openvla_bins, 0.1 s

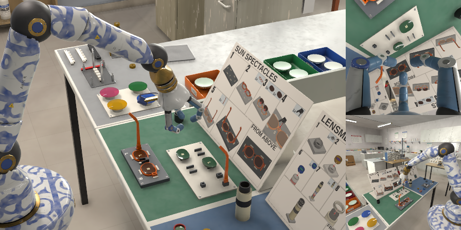R 38 22 1567, 35 67 65, 54 -71 45, 31, tips 0 -23 132, 20 12 133, -20 12 132. Base. Camera 1033, -1 -84 -54

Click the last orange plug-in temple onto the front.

138 131 118 122 123 136 54 128 128 128 128 128 128 128 128 128 128 128 128
